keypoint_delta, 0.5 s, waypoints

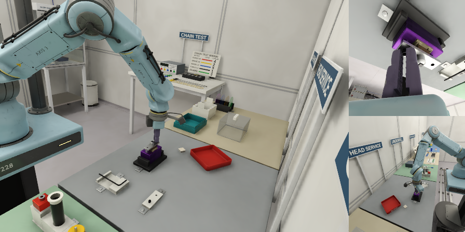R -28 404 709, 1 100 0, 28 0 -96, 6. Camera 498, 4 39 92, 99 -10 0

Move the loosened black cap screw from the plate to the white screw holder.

R501475496502500494498500505
